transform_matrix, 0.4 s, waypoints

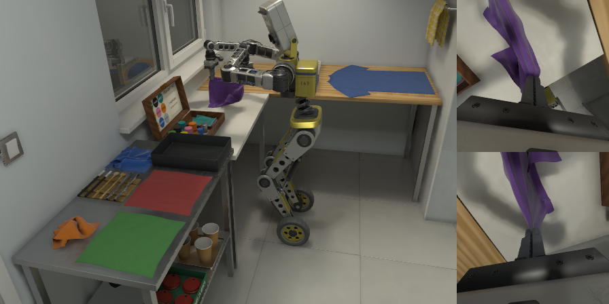R 547 -193 177, -3 1 -100, 18 98 0, 2. L 336 -151 177, 10 -9 -99, -72 -69 0, 2. Base. Camera -233 2149 959, 25 -84 -48, -96 -26 -5
right matrix: -0.983 0.180 -0.030 0.547 0.179 0.984 0.008 -0.193 0.031 0.003 -1.000 0.177; gripper: 0.002
left matrix: 0.686 -0.721 0.096 0.336 -0.715 -0.692 -0.093 -0.151 0.133 -0.005 -0.991 0.177; gripper: 0.002
base: 0.000 0.000 0.000

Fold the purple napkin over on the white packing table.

right matrix: -0.952 0.305 -0.005 0.552 0.305 0.952 0.033 -0.189 0.014 0.030 -0.999 0.234; gripper: 0.003
left matrix: 0.593 -0.802 0.068 0.348 -0.801 -0.596 -0.048 -0.123 0.079 -0.027 -0.997 0.233
